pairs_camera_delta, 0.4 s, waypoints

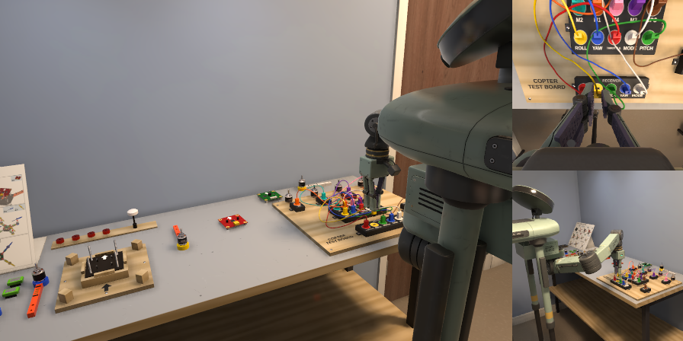R 356 99 1059, 4 95 32, 92 -16 35, 12. Base. Camera 539, -5 -95 -31

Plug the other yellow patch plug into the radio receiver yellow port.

position x=+0 y=+4 z=+2 rotation rx=+0.0 ry=-0.1 rz=+0.0 grip=-5
